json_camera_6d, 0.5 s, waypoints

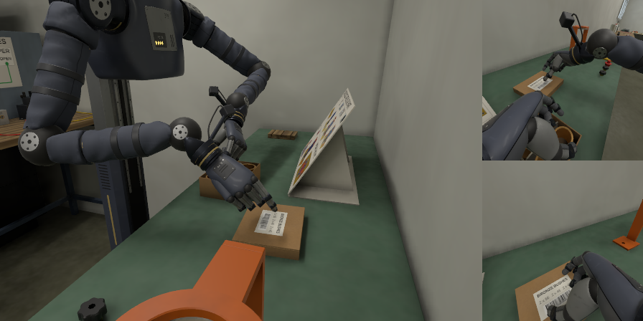R 49 85 653, 57 62 54, 46 30 -84, 40, tips 15 9 125, 15 85 125, 6 43 74, -10 41 65, -22 39 59. L -76 2 836, -56 82 -8, -53 -28 80, 34, tips 15 -13 124, 15 -80 125, 6 -43 74, -10 -40 66, -21 -39 60. Base. Camera 385, -1 -94 -34
{"right": {"position": [0.049, 0.085, 0.653], "rotation": [0.679, -0.725, 0.116, 0.462, 0.298, -0.835], "gripper": 0.040, "thumb": [0.015, 0.009, 0.125], "index": [0.015, 0.085, 0.125], "middle": [0.006, 0.043, 0.074], "ring": [-0.010, 0.041, 0.065], "little": [-0.022, 0.039, 0.059]}, "left": {"position": [-0.076, 0.002, 0.836], "rotation": [-0.640, -0.494, -0.589, -0.525, -0.278, 0.804], "gripper": 0.034, "thumb": [0.015, -0.013, 0.124], "index": [0.015, -0.080, 0.125], "middle": [0.006, -0.043, 0.074], "ring": [-0.010, -0.040, 0.066], "little": [-0.021, -0.039, 0.060]}, "base": [0.000, 0.000, 0.000]}

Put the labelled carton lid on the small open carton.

{"right": {"position": [0.045, 0.091, 0.588], "rotation": [0.476, -0.655, 0.587, 0.847, 0.163, -0.505], "gripper": 0.049, "thumb": [0.015, 0.002, 0.125], "index": [0.015, 0.092, 0.125], "middle": [0.006, 0.043, 0.074], "ring": [-0.010, 0.041, 0.065], "little": [-0.021, 0.040, 0.059]}, "left": {"position": [0.036, 0.018, 0.774], "rotation": [-0.451, -0.130, -0.883, -0.866, -0.176, 0.468], "gripper": 0.050, "thumb": [0.015, -0.002, 0.124], "index": [0.015, -0.091, 0.125], "middle": [0.006, -0.043, 0.074], "ring": [-0.010, -0.040, 0.066], "little": [-0.021, -0.039, 0.059]}, "base": [0.000, 0.000, 0.000]}
